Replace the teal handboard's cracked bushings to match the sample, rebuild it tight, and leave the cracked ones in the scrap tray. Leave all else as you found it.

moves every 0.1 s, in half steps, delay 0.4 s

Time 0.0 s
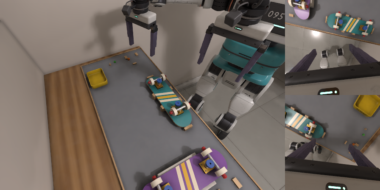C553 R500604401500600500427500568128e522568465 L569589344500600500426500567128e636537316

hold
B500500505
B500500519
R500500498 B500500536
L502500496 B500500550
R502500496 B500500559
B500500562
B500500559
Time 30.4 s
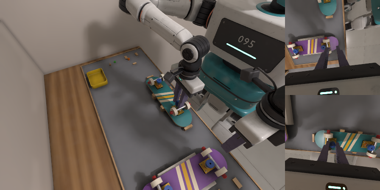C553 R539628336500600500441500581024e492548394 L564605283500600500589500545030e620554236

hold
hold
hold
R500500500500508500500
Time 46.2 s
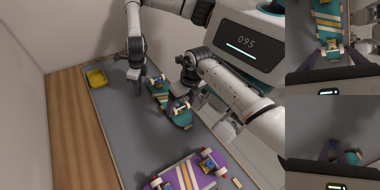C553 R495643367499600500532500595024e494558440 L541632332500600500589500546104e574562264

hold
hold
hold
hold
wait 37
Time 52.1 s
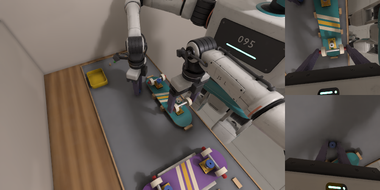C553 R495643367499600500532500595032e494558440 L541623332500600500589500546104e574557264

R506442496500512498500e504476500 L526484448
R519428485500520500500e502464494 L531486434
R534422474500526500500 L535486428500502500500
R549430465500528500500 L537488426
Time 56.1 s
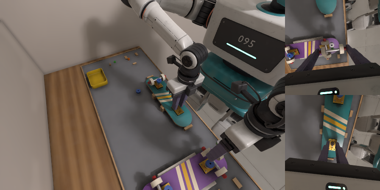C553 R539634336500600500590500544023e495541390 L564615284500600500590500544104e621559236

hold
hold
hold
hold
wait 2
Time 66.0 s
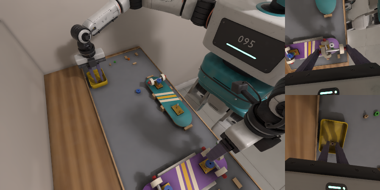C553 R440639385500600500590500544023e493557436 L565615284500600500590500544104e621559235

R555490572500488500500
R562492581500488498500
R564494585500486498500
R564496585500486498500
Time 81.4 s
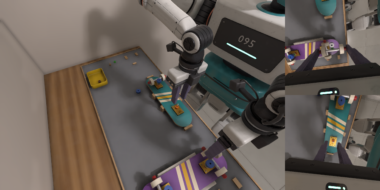C553 R536618338500600499585500552037e495535402 L563615287500600500590500544104e615558237

R422514557502470500500e502532580 L462500580502500502500
R422524557502470502500 L462502580e428486549
R426536553502472502500 L462504578
R432550549500472500500 L464506578
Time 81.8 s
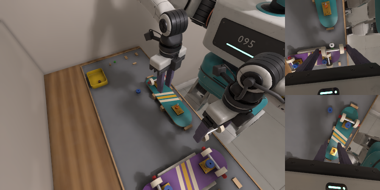C553 R519614350500600499572500569037e494540423 L556615302501600500590500544104e598556244

R445558540500470500500 L467508570
R464560526502470502500 L472512558
R479554513502474502500 L481514543
R492538505500480502500 L488514523
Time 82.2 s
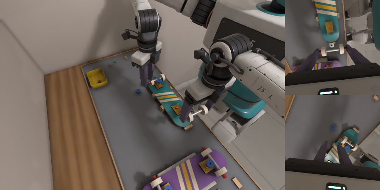C553 R502621361501600500555500584037e495549438 L547616320500600500590500544104e582554256

R498520502498488502500 L495510510
R500508500500494502500
L500500500
hold
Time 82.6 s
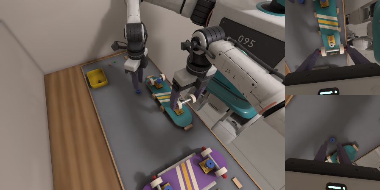C553 R495633367501600500536499593037e495554441 L542618331500600500590500544104e574555264

hold
hold
hold
hold
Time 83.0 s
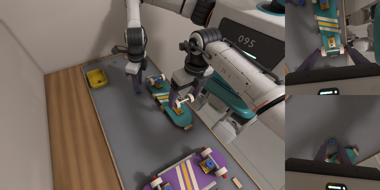C553 R495635367500600500532500595037e495555441 L541619332500600500590500544104e574556264

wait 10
R500508500 L498510500500496500500
R500520500 L498522498498494500500
R500534500 L498530498
R500540500 L498532498
R500532498 L498524498
R500520500 L500516500
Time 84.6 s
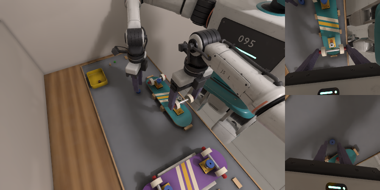C553 R495637367500600500532500595037e495555441 L541622332500600500589500546104e574557264

L500514500
L500514500
R500500500 L500514500
L500514500
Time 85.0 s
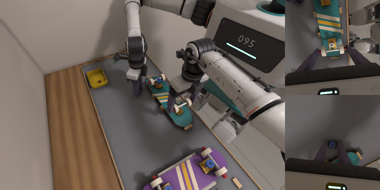C553 R495644367500600500532500595037e494558439 L541627331500600499589500546104e573560264

L500514500
L500514500
L500510500
hold
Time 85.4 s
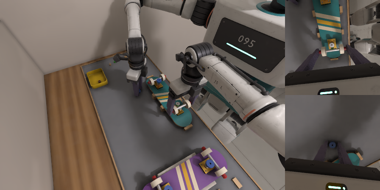C553 R495644367500600500532500595037e494558439 L541630331500600500589500546104e573562264

R500500500500500500463
hold
hold
hold
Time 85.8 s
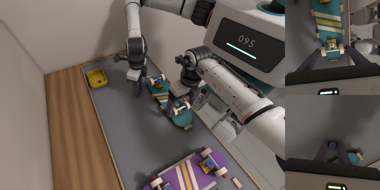C553 R495644367500600500532500595037e494558439 L541632331500600500589500546104e573563264

hold
hold
hold
hold
hold
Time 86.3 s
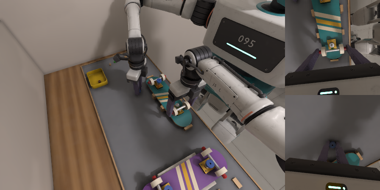C553 R495644367500600500532500595024e494558439 L541632331500600500589500546104e573563264

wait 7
L500500500500500500514
hold
hold
hold
hold
hold
R500494500 L500496500
R500484500 L500488500
R500472500500494500500 L500474500e502482498
R500460500500480498500e504480502 L500458500e502472502
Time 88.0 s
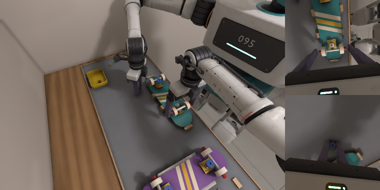C553 R495644367500600500532500595024e494558439 L541632331500600500589500546118e573563264

R502450498500464498500 L502454494500500500460e506470496
R506446494500448500500 L507466484500500500460e513480487
R519440487502438500500 L516476469500500500460
R536432474502436500500 L526478448
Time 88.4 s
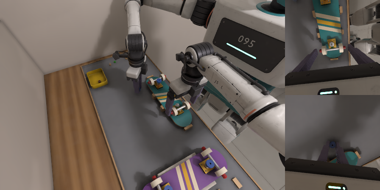C553 R495638367500600500526500597024e495556440 L541627331500600500589500546118e574559264

R553432462502436500500 L535476430500502498460
R568442451500434500500 L540478419500502498460
R578456443500434498500e489462431 L540480415500500500460
R582468442500436498500e492464419 L542482415500500500468
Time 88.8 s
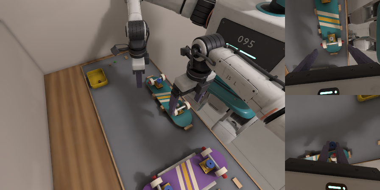C553 R499625364500600500481500598024e495551438 L544620324499600500589501546095e579556258

R584478440500436500500e494472411 L542484415
R587488438500434500500e497480406 L542488413498502498500
R582498440500434498500e501490404 L540492419
R572506447500436498500e504498414 L535498430
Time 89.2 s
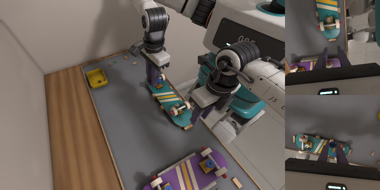C553 R516614352500600500436500577024e493542423 L553615306499600500589501545024e597556244

R557514460498442498500e507504432 L526504448
R534516474498454498500 L514508469
R515514489498472498500 L507510484500502500500
R504506496500488500500
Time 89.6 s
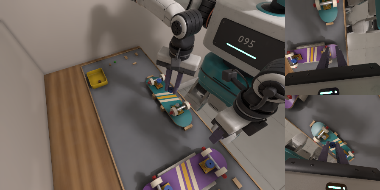C553 R534613339500600501406499535024e493539401 L562613288500600500590500545024e616557237

hold
R500500500
hold
hold
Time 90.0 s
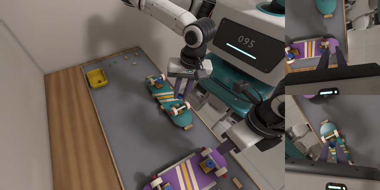C553 R539616336500600500401500512024e494541395 L565615284500600500590500544024e622559235

R500508500
R500518502
R502530502498500500500
R504540502
R502536502
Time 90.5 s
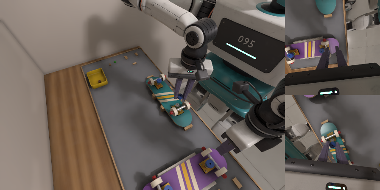C553 R539616336500600501401500512024e494541395 L565615284500600500590500544024e621559235

R500528500
R500520500
R500514500
R500512500
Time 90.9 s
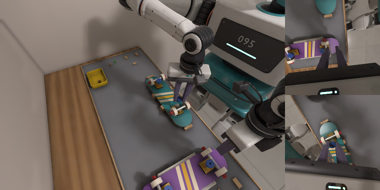C553 R539623336500600500401500512024e493545394 L565615284500600500590500544024e621559235

R500512500500504500500
R500508500500524500500
R500502500500548500500e502490500
R500502500500578500500
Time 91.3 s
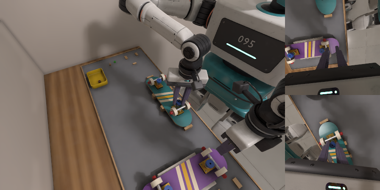C553 R539627336500600500401500512024e492547394 L565615284500600500590500544024e621559235

R500502500500602500500
R500502500500610500500e506482496
R500502500500610500500
R500502500500612500500
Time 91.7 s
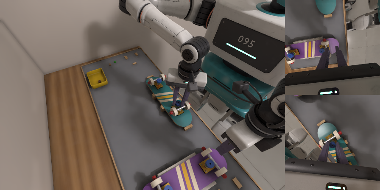C553 R539628336500600500407500538024e493546394 L565615284500600500590500544024e621559235

R500502500500612500500e506484496
R500502500500612500500
R500502500498612500500
R500502500498610500500e508480499
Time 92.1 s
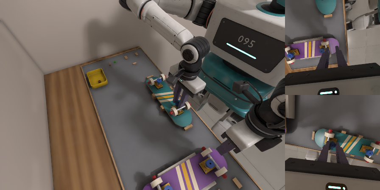C553 R539628336500600500466500594024e494543393 L565615284500600500590500544024e621559235

R500502500500610500500
R498502500500612500500
R498502500498612500500e510480499
R498502500498612500500
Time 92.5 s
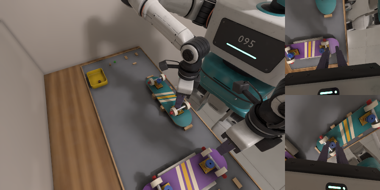C553 R539628336500600500549500587024e495539393 L565615284500600500590500544024e621559235

R498502500500610500500
R498502500500610500500e514476495
R498502500500612500500
R498502500500612500500
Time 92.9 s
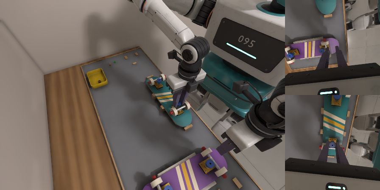C553 R539628336500600500598500520024e497535393 L565615284500600500590500544024e621559235

R498502500500610500500
R500502500500610500500e519470493
R500502500500608500500
R500502500500588500500
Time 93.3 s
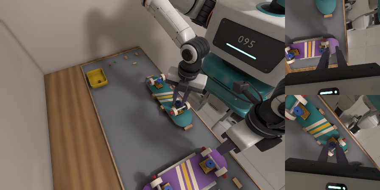C553 R539628336500600500580500439024e500530392 L565615284500600500590500544024e621559235

R498502500500562500500
R498502500500534500500
hold
hold
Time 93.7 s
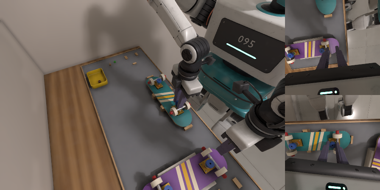C553 R539629336500600500510500401024e504524391 L565615284500600500590500544024e621559235

R500502500500500500515
R500502500500500500505
hold
hold
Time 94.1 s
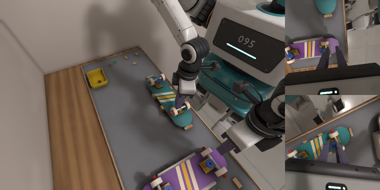C553 R539629336500600500488500401024e504523391 L565615284500600500590500544024e621559235

R500500500500490500500
R500490500500450500500
R500482500500410500500
R498484500500392500500
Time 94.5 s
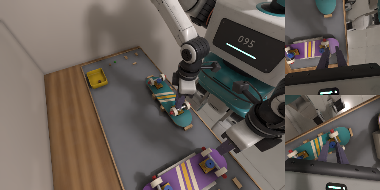C553 R539629336500600500488500401039e504523391 L565615284500600500590500544024e621559235

R500490500500390500500e485520509
R500494500500390500500e488520503
R500498500500388500500
R500500500500388500500
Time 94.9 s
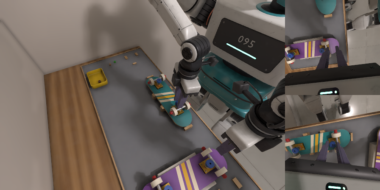C553 R539626336500600500534500406029e501527393 L565615284500600500590500544024e621559235

R500502500500390500500
R500500500500390500500e492520501
R500500500500388500500
R502500500500388500500
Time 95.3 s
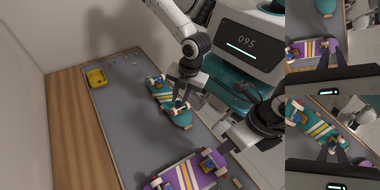C553 R539625336500600500593500464029e498532394 L565615284500600500590500544024e621559235

R500500500500390500500
R500500500500390500500e494516500
R500502500500388500500
R500504500500388500500
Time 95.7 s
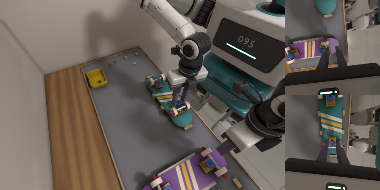C553 R539625336500600500588500547029e496537394 L565615284500600500590500544024e621559235

R500508500502390500500
R500510500502390500500e496516494
R500510500500388500500e496516498
R500508500500388500500e496514500
